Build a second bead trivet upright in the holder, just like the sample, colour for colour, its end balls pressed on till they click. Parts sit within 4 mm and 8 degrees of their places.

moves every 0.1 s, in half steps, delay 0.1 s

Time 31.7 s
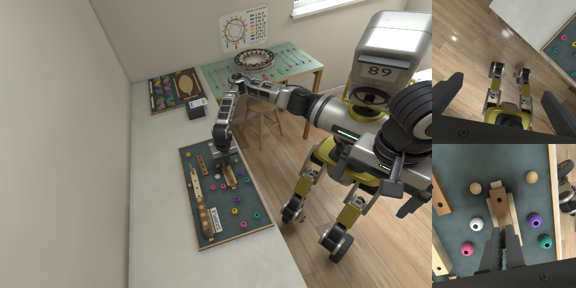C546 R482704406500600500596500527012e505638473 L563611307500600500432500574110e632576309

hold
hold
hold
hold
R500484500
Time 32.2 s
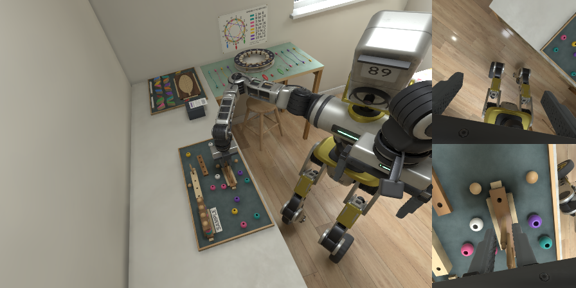C546 R482704406500600500596500527024e505638473 L563611307500600500432500574110e632576309

R500466500
R500442500
R496430501
R481442501
R461466500e494482487
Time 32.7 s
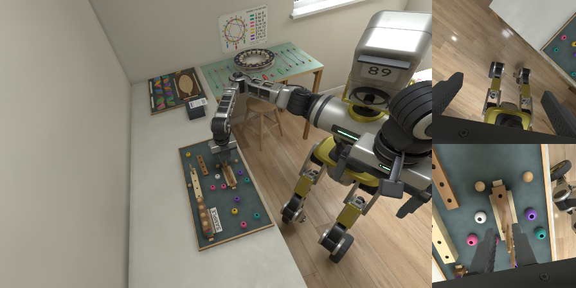C546 R482693406500600500596500527024e506638474 L563611307500600500432500574110e632576309

R430486500
R405496499
R390502502
R385502501
R389506501
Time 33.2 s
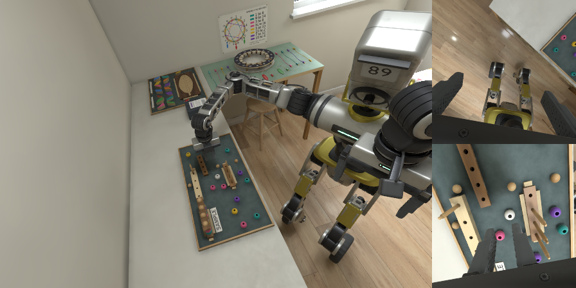C546 R462689406500600500596500527024e501633467 L563611307500600500432500574110e632576309

R399514501
R426524502e481492450
R454528500
R478518500
R493508500
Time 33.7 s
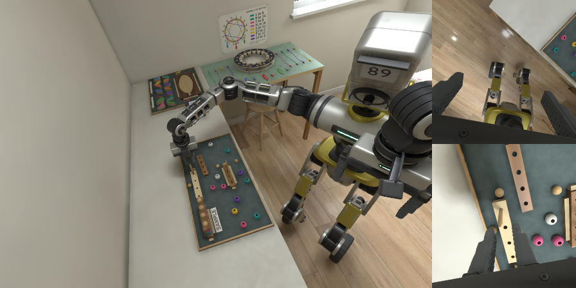C546 R440693406501600500596499527024e495630453 L563611307500600500432500573110e632576309

hold
hold
hold
R501520502
R501540502
R501548502
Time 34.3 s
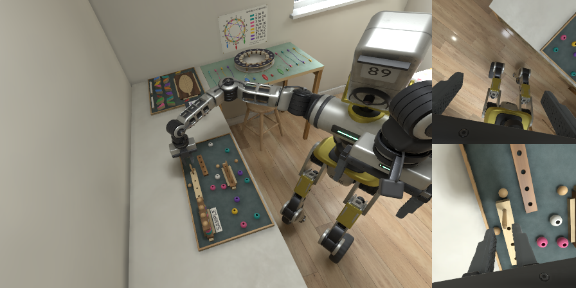C546 R439695406500600500596500527024e494631452 L563610307500600500432500574110e632576309

R500542500
R501530497
R499518498
R500510500
hold
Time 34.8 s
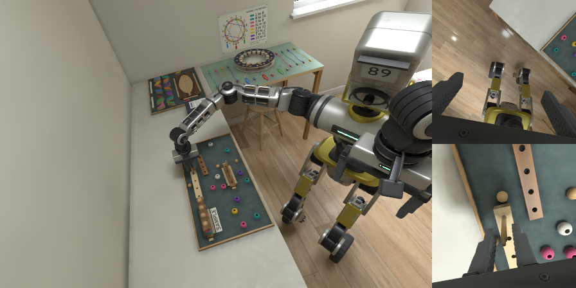C546 R439705406500600500596500527024e494634451 L563611307500600500432500574110e632576309

hold
R500498500500500500476
hold
hold
hold
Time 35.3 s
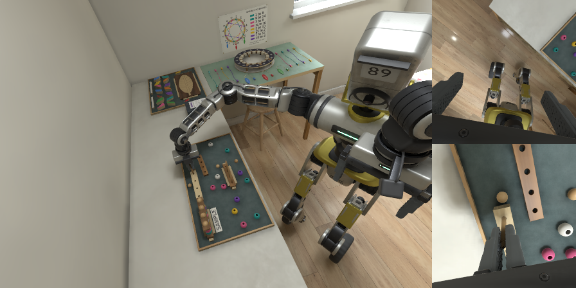C546 R439705406500600500596500527007e494634451 L563611307500600500432500574110e632576309

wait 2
R500486500
R500472500
R501460502
R504460502
R519474504
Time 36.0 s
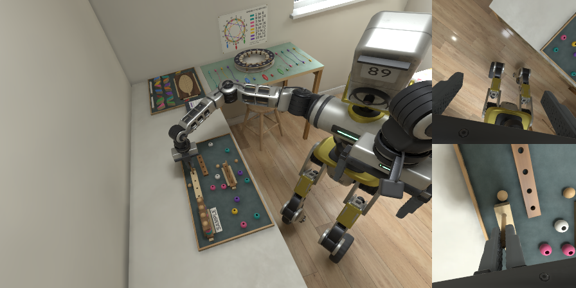C546 R440700406500600500596500527007e494633452 L563611307500600500432500574110e632576309

R541492506
R567500513
R589500517
R606500520
R610500519
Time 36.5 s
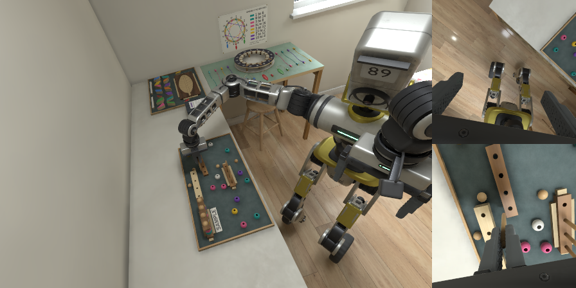C546 R453697409499600500596501527007e499634464 L563611307500600500432500574110e632576309

R603500519
R592500517
R567500513
R542502508
R519502504
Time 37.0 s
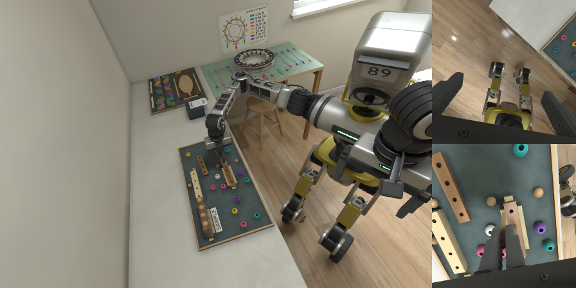C546 R477696413499600500596501527007e509640478 L563611307500600500432500574110e632576309

hold
hold
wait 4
R500502500
R500506500
R499510498
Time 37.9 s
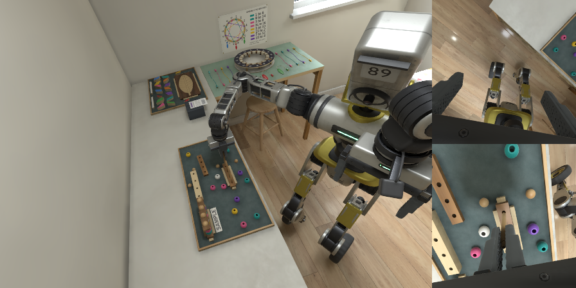C546 R480697414500600500596500527007e510641479 L563611307500600500432500574110e632576309

R499512498
R500512500
R500512500
R500512500
R500512500
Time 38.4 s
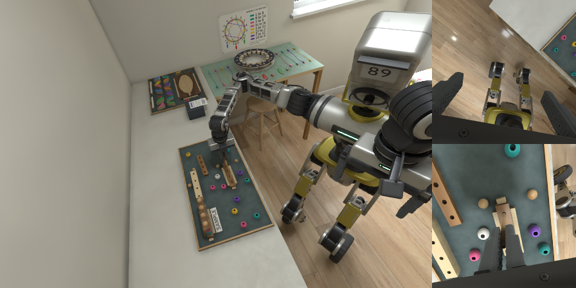C546 R480700414500600500596500527007e510641479 L563611307500600500432500574110e632576309

R500512500
R500512500
R500512500
R500512500
R500510500
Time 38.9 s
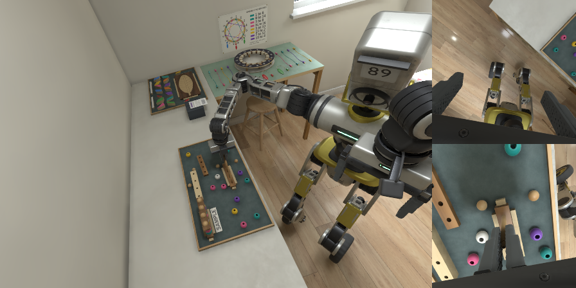C546 R480703414500600500596500527007e510641479 L563611307500600500432500574110e632576309

hold
hold
R500500500500500500535
hold
hold
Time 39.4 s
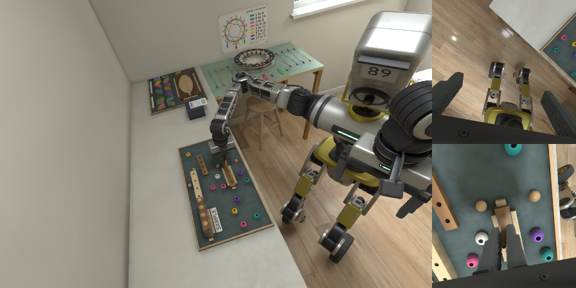C546 R480704414500600500596500527009e510641479 L563611307500600500432500574110e632576309

hold
hold
hold
R500482500
R502460496
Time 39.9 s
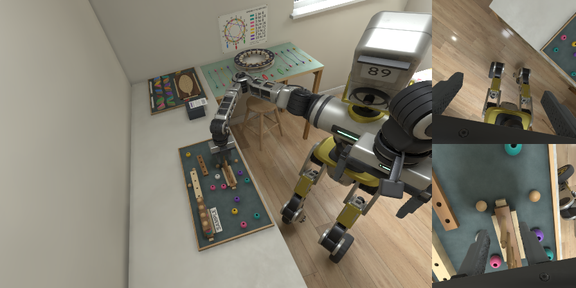C546 R480704414500600500596500527042e510641479 L563611307500600500432500574110e632576309

R510438479
R520428458
R534444429e466458453
R546472404e452450433
R553490389500500500500e447450408
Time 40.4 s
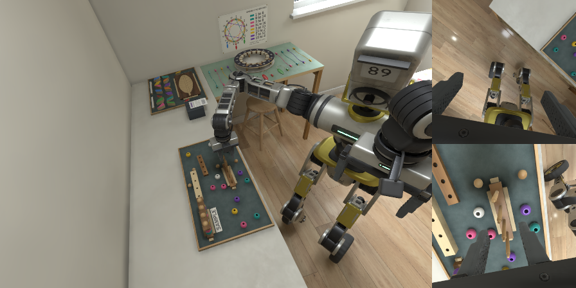C546 R486689402500600500596500527042e505636474 L563610307500600500432500574110e632576309

R557502384e451454396
R555506382
R554516384
R551538390
R548560397
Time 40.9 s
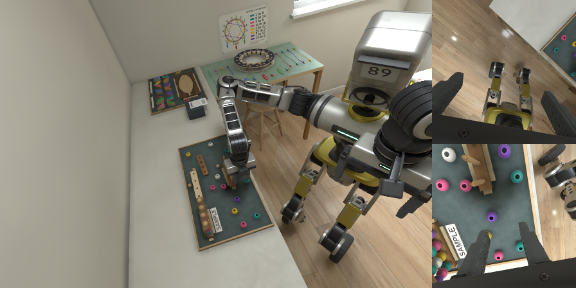C546 R500691371500600501596500527042e493625445 L563611307500600500432500574110e632576309

R544576405e490518386
R541582414e499524392
R531570435
R520550455
R509528477
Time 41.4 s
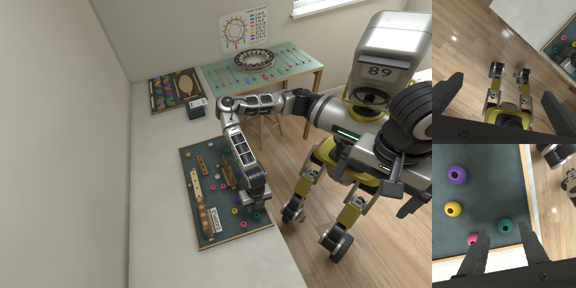C546 R510709350500600501596500527042e491629416 L563611307500600500432500573110e632576309

hold
hold
hold
hold
R499516498
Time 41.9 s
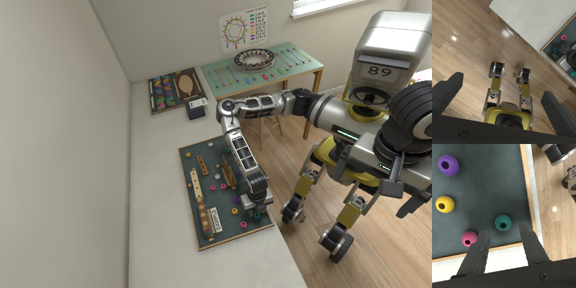C546 R511711348500600500596500527042e492631413 L563611307500600500432500574110e632576309

R498532497
R497540499
R498536501
R500526500
R500516500
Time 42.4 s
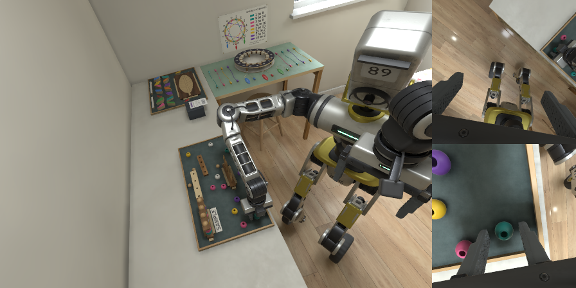C546 R511719348500600500596500527042e492635411 L563611307500600500432500574110e632576309

hold
R500502500
R500500500500500500477
hold
hold
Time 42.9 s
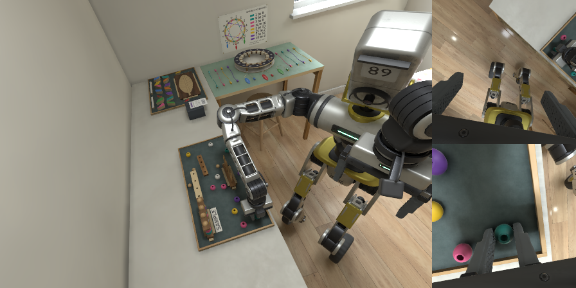C546 R511721348500600500596500527024e492636411 L563611307500600500432500574110e632576309

hold
hold
R500500500500500500492
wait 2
R500486500
R498468504
R490440517
R481420532
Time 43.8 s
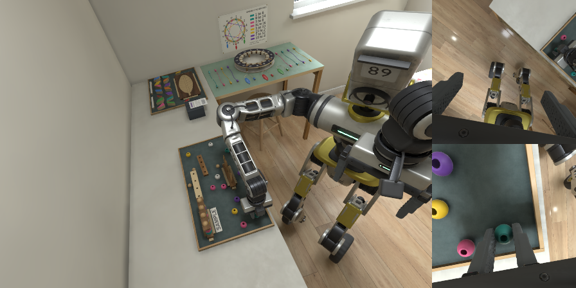C546 R510716349500600500596500527024e491634412 L563611307500600500432500574110e632576309

R472412551e498452572
R465416565
R460422573
R456428578
R453440583
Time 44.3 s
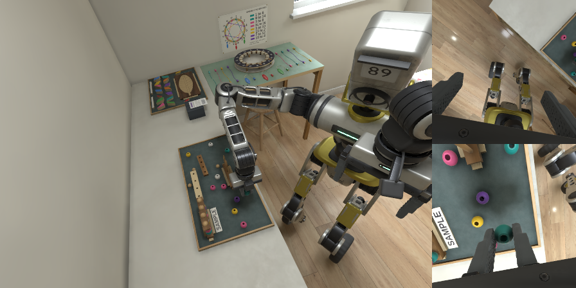C546 R503696362500600499596500527024e491624432 L563611307500600500432500574110e632576309

R450456590
R449476588
R453494580
R466510560
R479516536
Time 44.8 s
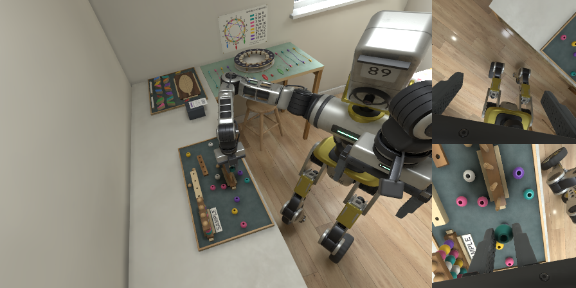C546 R489686386500600500596500527024e496628457 L563611307500600500432500574110e632576309

R490512517
hold
hold
hold
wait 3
R499514498e500494500
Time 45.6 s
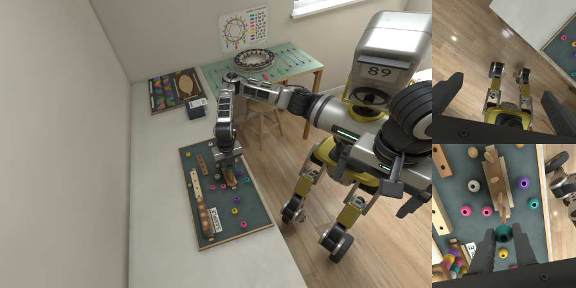C546 R487688390500600500596500527024e498630461 L563611307500600500432500574110e632576309

R499526498
R499528498
R500526500
R500526500
R502530499
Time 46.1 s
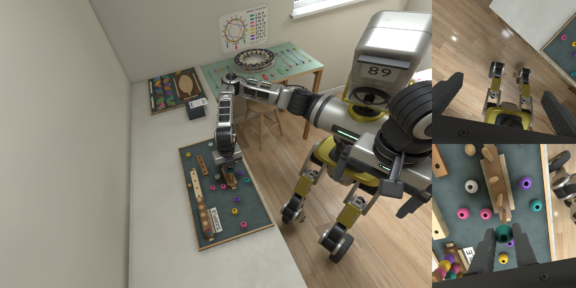C546 R487694389500600500596500527024e498630460 L563611307500600500432500574110e632576309

R500548500
R500568500
R500578500
R500574500
R500550500
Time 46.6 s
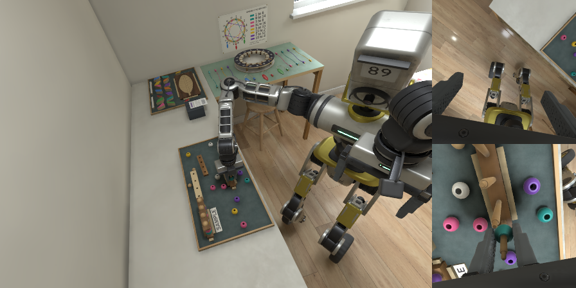C546 R487710389500600500596500527024e496634458 L563611307500600500432500574110e632576309

R500526500
hold
R500502500500500500518
hold
hold
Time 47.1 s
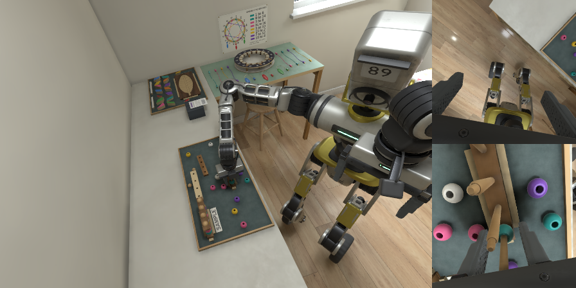C546 R487716389500600500596500527042e495636456 L563611307500600500432500574110e632576309

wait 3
R500482500
R500462500
R500432500e508476516
R499412498
R501418487
